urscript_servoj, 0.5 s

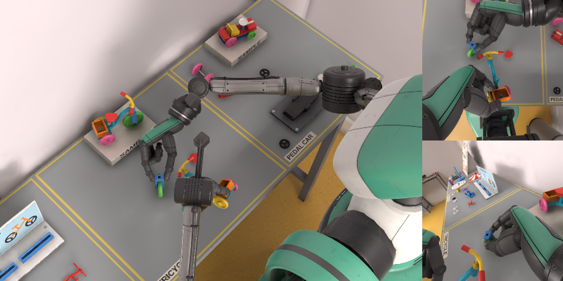R joints 62 13 -65 63 111 -55 -5, 490 134 64, -61 54 -57, 68 73 -2, 8, tips 15 29 125, 16 60 126, 7 45 65, -10 43 58, -21 41 52. L joints 22 43 -25 134 58 -94 89, 355 81 97, -35 -64 -69, -76 -24 60, 12, tips 15 -28 124, 15 -65 125, 6 -44 63, -10 -42 56, -22 -42 51. Torso joints 241. Base. Camera 35 566 1277, 30 -41 -86, -74 -67 6
servoj([1.0852, 0.2344, -1.1429, 1.1066, 1.9307, -0.9619, -0.0789]) # right
rq_move(233) # right
set_thumb([0.015, 0.029, 0.125]) # right
set_index([0.016, 0.060, 0.126]) # right
set_middle([0.007, 0.045, 0.065]) # right
set_ring([-0.010, 0.043, 0.058]) # right
set_little([-0.021, 0.041, 0.052]) # right
servoj([0.3884, 0.7485, -0.4294, 2.3414, 1.0074, -1.6392, 1.5492]) # left
rq_move(223) # left
set_thumb([0.015, -0.028, 0.124]) # left
set_index([0.015, -0.065, 0.125]) # left
set_middle([0.006, -0.044, 0.063]) # left
set_ring([-0.010, -0.042, 0.056]) # left
set_little([-0.022, -0.042, 0.051]) # left
set_torso([0.241])
set_base([0.000, 0.000, 0.0000])

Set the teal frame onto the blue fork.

rq_move(255) # right
set_thumb([0.016, 0.037, 0.123]) # right
set_index([0.017, 0.052, 0.124]) # right
set_little([-0.021, 0.040, 0.052]) # right
servoj([0.3498, 0.8703, -0.2636, 2.1428, 1.3670, -1.4946, 0.7332]) # left
rq_move(255) # left
set_thumb([0.016, -0.043, 0.120]) # left
set_index([0.017, -0.051, 0.121]) # left
set_middle([0.006, -0.045, 0.063]) # left
set_ring([-0.011, -0.042, 0.056]) # left
set_base([0.000, 0.000, -0.0001])
